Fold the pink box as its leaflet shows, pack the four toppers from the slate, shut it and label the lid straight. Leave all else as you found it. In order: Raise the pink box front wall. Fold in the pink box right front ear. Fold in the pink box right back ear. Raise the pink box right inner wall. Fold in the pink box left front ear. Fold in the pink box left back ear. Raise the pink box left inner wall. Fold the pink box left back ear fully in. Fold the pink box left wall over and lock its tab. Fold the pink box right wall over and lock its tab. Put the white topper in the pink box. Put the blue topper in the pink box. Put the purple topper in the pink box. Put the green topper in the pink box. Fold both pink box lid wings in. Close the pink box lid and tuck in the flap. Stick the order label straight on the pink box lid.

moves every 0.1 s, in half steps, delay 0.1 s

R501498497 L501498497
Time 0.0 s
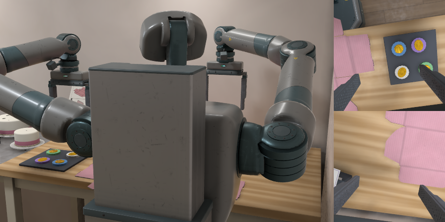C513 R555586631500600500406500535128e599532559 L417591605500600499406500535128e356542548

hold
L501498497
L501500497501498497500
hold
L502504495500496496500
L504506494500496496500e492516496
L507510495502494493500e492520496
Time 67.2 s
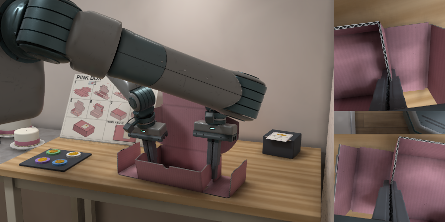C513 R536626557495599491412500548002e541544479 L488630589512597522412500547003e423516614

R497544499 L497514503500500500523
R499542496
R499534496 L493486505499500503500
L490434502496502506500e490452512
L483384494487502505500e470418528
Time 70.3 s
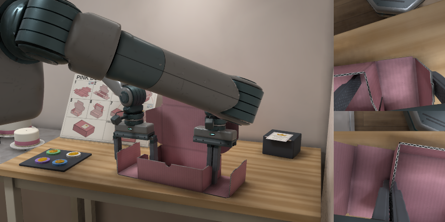C513 R536631557495600491413500548003e539547480 L475631579503600498413504548125e413519620

L507474497490500480500
L507458497484500470500
L509442497478500463500
L511432494476502460500e397488549
L520430490476502460500e410494538
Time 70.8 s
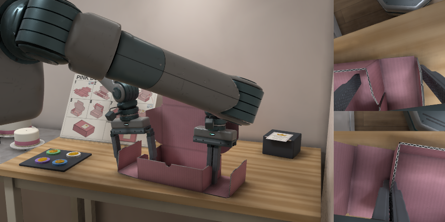C513 R536631557495600491413500548003e539547479 L475626578516598491414518548125e404518625

L527432486480500463500e427498527
L537436480482500468500
L542442476485500471500
L543446473486500475500
L543454473487500477500
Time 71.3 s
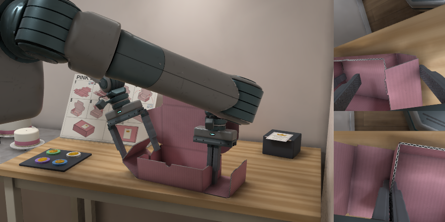C513 R536631557495600492413500548003e539547479 L480613576538590479422544544124e389517631

L542466476488500479500
L537476478489500483500
L527486486493500488500
hold
hold
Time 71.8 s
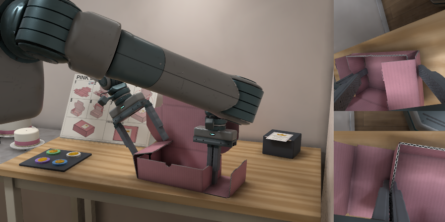C513 R536631557495600492413500548003e539547479 L488606571550582472428557540124e387520631

hold
L496504501499500498479
L489510506499502498460
L484514508499502498475e486504503
L485514510499502498475e486504503
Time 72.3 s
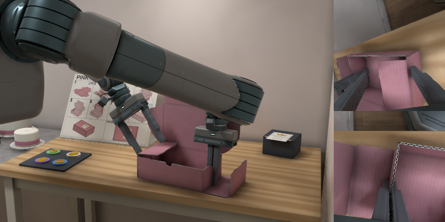C513 R536631557494600492413499548003e539547479 L487607572551581472429558540085e386520632

L479520512500500500500e482504504
L486520509500500500500
L489530506509498512500
L498536501518498525500
L509542495529498538500
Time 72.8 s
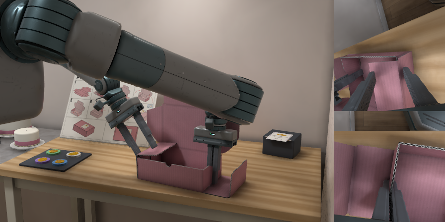C513 R536631557495600491413500549003e539547479 L484611574550582472428557540060e384521632

L511550494536496546500
L507552495542496549500e654474432
L502548499541496547492e647478424
L494536502534498539500e616478433
L489524506525498531473e579490449
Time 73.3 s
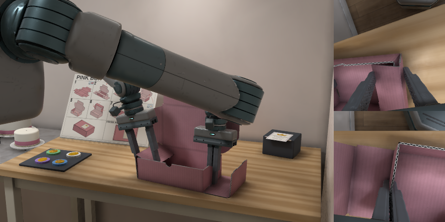C513 R536631557495600491413500549003e539547480 L485621573521598495415521548053e410516622

L481518511515500522500e543494471
L486510509507500514490e523504483
L485510510505500507490e505502496
L486508509501500504490
L486508507500502500490
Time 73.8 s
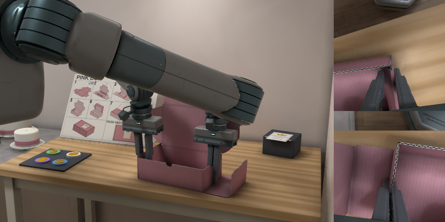C513 R537631557495600492413500548003e539547480 L482624575504600507413500549021e421514615

L489506506500502500491
L491504505500502500492
L493504505501500502493
L493504505501500502493
L493502505501500502493
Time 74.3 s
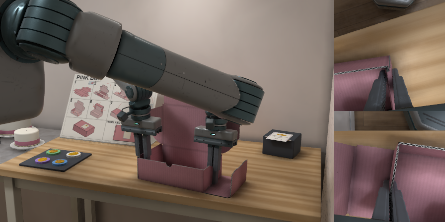C513 R537631557495600492413500548003e539547480 L481624575505600508413501549013e420514616

hold
hold
hold
hold
hold
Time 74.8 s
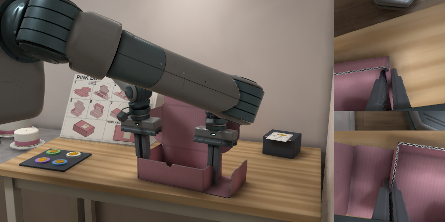C513 R537631557495600492413500549003e539547480 L481624575505600508413500549010e420514616

hold
hold
L496500501501502502495
hold
hold
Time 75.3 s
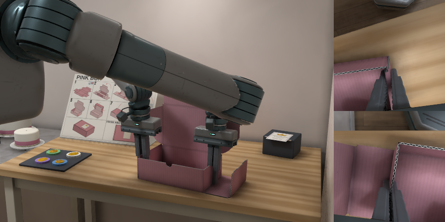C513 R537631557495600492413500549003e539547480 L481624575505600508413500549008e420514616

hold
hold
hold
R492522496498500501533 L496506501
R492514496 L496510501
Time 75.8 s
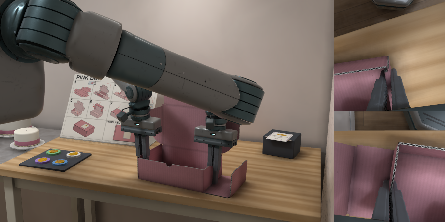C513 R537631557495600492413500549003e539547480 L481625575504600508413500549008e421514616

R492476496 L496512501
R485428501
R493380503e523444498
R492360507503500501464e526434495 L498512501498500501500
R467378532515502507500e518454496
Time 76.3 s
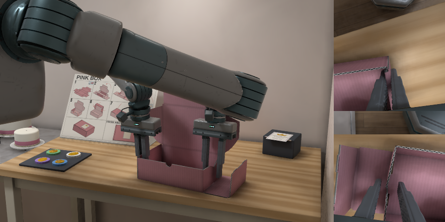C513 R536621557495599491413500549036e541543479 L481625576504600508413500549008e420514616

R438404562531502514500e510478492
R413436586543504518500
R397458600546504521500
R389480603541504523500
R384496601530502523500
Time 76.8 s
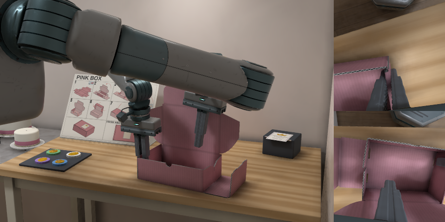C513 R523602569487598513414482548000e544538477 L481625576504600508413500549008e420514616

R382508595519500523500
R382518591512498521500e457538574
R393538580507498519500
R411556565506498515500
R443550541503500509500
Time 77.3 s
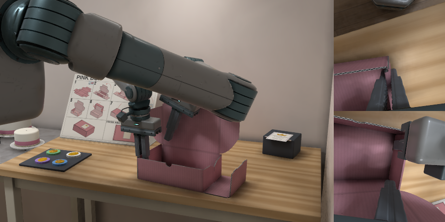C513 R499604590471592527419462545000e536547489 L481625576504600508413500549008e420514616

hold
R491508505
hold
hold
hold
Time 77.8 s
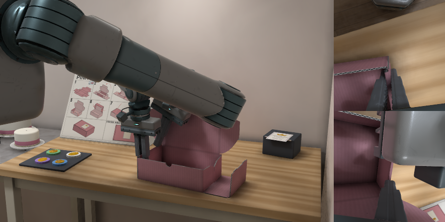C513 R491610595468590528421458544000e531552493 L481625576504600508413500549008e420514616

R500508500
R498518501
R498526501
R496530501
R498538501
R500544500
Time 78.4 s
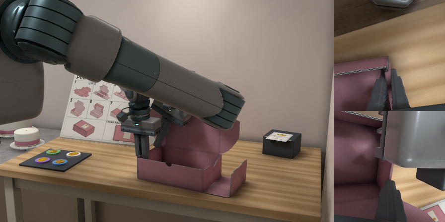C513 R491611595467590529421457544000e531553493 L481625576504600508413500549008e420515616

R499546498
R501550497 L500512500500502500510
hold
hold
R503548497
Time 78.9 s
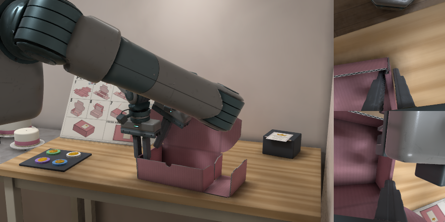C513 R492612595465589529422455543000e531553492 L481626575504600508413499549018e421516615

R503550497 L499498503
R503552497
hold
hold
hold
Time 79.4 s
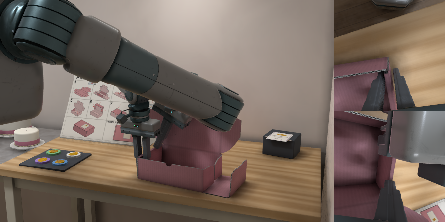C513 R492612595465589529422455543000e531554492 L481626575504600508413500549018e420516615

L501500502498500501497
hold
R501538497
R501518497
R501494497 L499500503500500500511
R503470497
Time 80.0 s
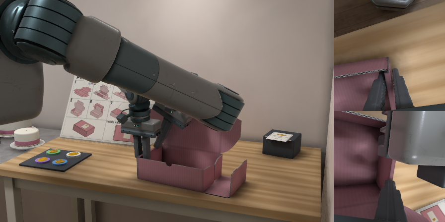C513 R492612595465589528422455543000e531554492 L481626576504600507413500549015e420516616

R523448476499500492500 L497496499
R553434437497500491500e543452454
R585440402494500489540
R603454382490498491540
R610472376488498492540 L499500498
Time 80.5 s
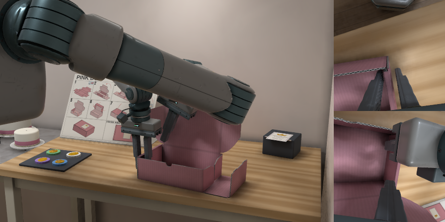C513 R500603587470592526420461545000e537547486 L481626576504600507413500549026e420515616

R612488377489498493540
R611502375487498494540
R611508375487498494540e526472405
R611508373487498494540
R611508375489498493517
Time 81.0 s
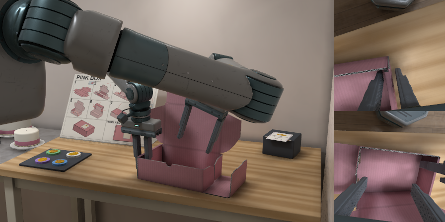C513 R524601561475595519417469546107e546540463 L481626576504600507413500549026e420515616

R589508396490498495500
R553504437
hold
hold
hold
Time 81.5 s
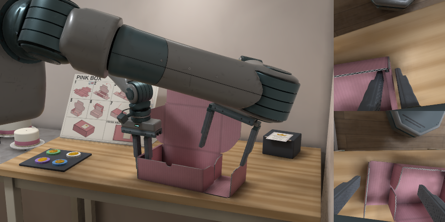C513 R541602542477596513416473547124e548536449 L481626576504600508413500549026e420515616

hold
hold
hold
L497498499
R495498498 L495498498
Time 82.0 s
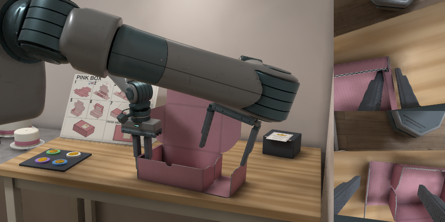C513 R541602542477597513416474547124e548536449 L481626576504600508413500549026e420515616

hold
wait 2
L498498501
hold
R496504501 L498498501500498500480
R497538503499498496500 L496492501
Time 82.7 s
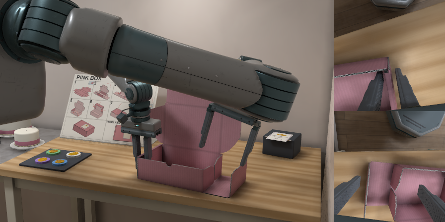C513 R541602542477597513416474547124e548536448 L481626576504600508413500549026e420515616

R496578506497498491500 L496488501499498498500
R493610505492498484500 L496488501
R489622506488500479500e483544540
R486610507486500475500 L498498501500498500497
R482592509486500475500 L497504499502500499497
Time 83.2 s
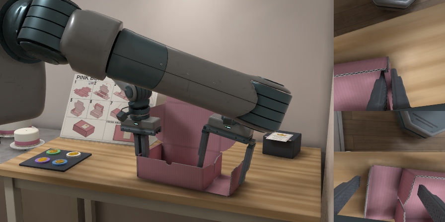C513 R540621543486599507413484548124e546543453 L480624576504600507413500548009e419514616

R480558510491500482500 L497506499
R478530510 L497506499
R480510510 L497504499
R479502508
R483496506501500504500 L498500501500500500500
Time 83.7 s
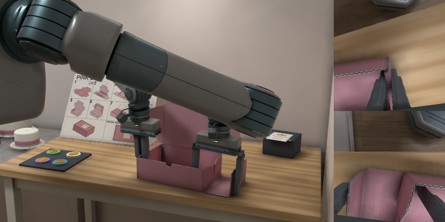C513 R537631545496600502412496548125e543548459 L480626576504600508413500548009e420515616

R489488504505500507500
R493474503511500517500
R494458502516500526500
R492442501520500535500
R491434503521500539500
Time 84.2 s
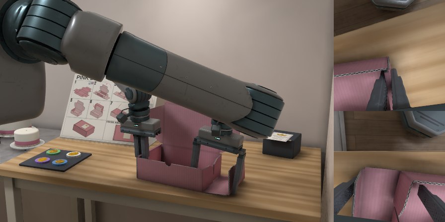C513 R535627546487599507413485548125e544547457 L480626576504600508413499548009e420515616

R482432509521500539500
R475436514521500535500
R465438520518500530500
R457442522516500526500
R453448524513500523500
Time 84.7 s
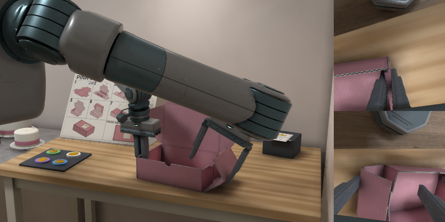C513 R532614547463590521421457544125e545546449 L480626576504600508412499548009e419515616

R453456524512500521500
R457466522511500519500
R461474521509500518500
R473484514507500512500
hold
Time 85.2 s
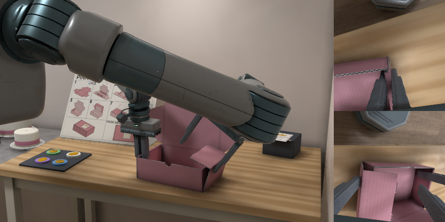C513 R523606552450582527428443540124e544547449 L480626576504600508412499548009e420515616

hold
hold
R501504497500500500478
R505508496500500500460
R511514494500500500460e501498502
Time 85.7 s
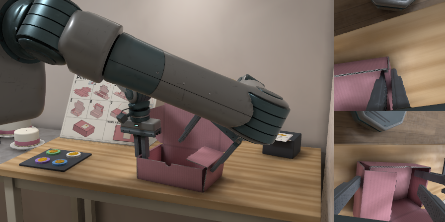C513 R523606552449581528429442539107e544548449 L480626576504600508412500548009e420515616

R514514493501500502468
R515518490
R510520492500500500500
R506528493494500485500
R497534499489502470500
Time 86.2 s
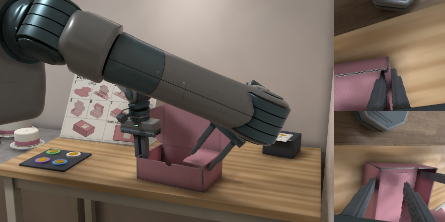C513 R527610551449581528429442540060e544548448 L480626576504600508412500548009e420515616

R489540504483502455500
R487546505480504446500
R491548505480504441500
R496546501481504443491
R504534499483502453500
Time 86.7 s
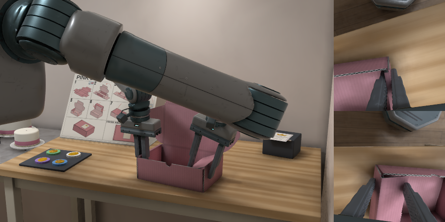C513 R526620551481597517415475546060e544547454 L480626576504600508412500548009e420515616

R511522494487502464490
R515516490489500476490
R519510489492500484490
R517504489495500491460
R514500491497500497463
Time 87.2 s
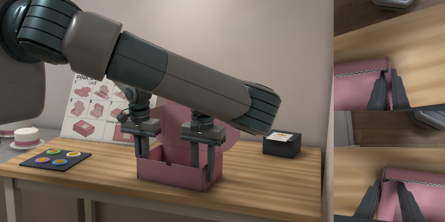C513 R529624549504600508412499548026e544547461 L480626576504600508412500548009e420515616

R502500495
hold
hold
hold
hold
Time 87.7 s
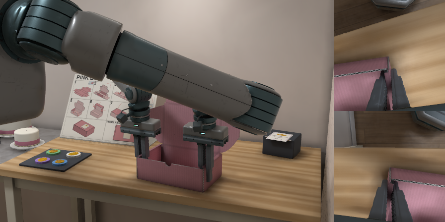C513 R530624549504600508412500548009e544547460 L480626576504600508412499548009e420515616

hold
hold
hold
hold
hold
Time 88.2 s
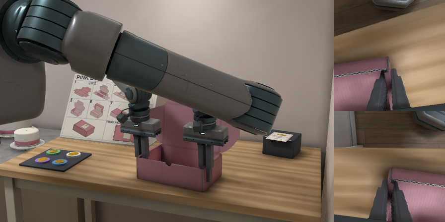C513 R531624549504600508412500548008e544547460 L480626576504600508412499548009e420515616

hold
R496504500 L499500498499500498527
R496510500 L499490498
L499446498e498460505
L504398500
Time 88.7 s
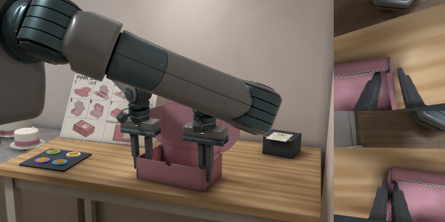C513 R531624549504600508412500548008e544547461 L480625576504600507412500548036e420515616

L534374506497500491500
L569384508493500481464
L611416516488498473500
L642446515485498465500e509508495
L660472504482500464500e523532483
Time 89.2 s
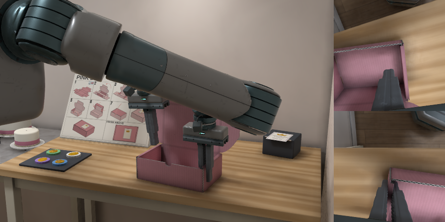C513 R531624549504600507412500548008e544547461 L493603577515599503413512548000e417503618

L664486488483500466500e540546470
Re499504503 L660502470484500470500e559558452
L656516455484500474500e572564437
L639538450486502480500
R496510500 L617562454490502485500
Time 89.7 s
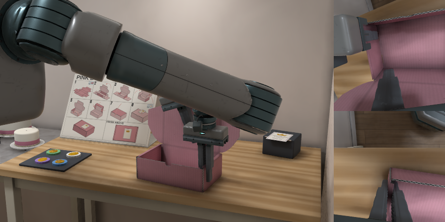C513 R530624549504600507412500548008e544547461 L528602573536593491418536544000e427511611

L578562469494500489500
L541548483497500493500
L512534493
L501528497
L498532501
